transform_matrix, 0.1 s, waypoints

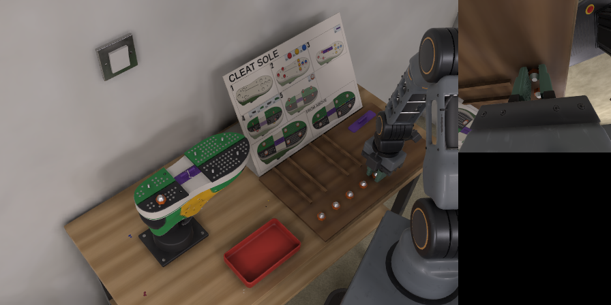R 248 -286 25, 0 0 -100, -94 33 0, 18. Camera 141 633 1118, 34 -54 -77, -85 -52 -1
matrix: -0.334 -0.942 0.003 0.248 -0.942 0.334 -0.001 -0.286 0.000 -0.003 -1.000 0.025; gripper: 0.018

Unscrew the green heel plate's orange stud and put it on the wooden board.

matrix: -0.329 -0.944 0.006 0.248 -0.944 0.329 -0.001 -0.286 -0.001 -0.006 -1.000 0.023; gripper: 0.030
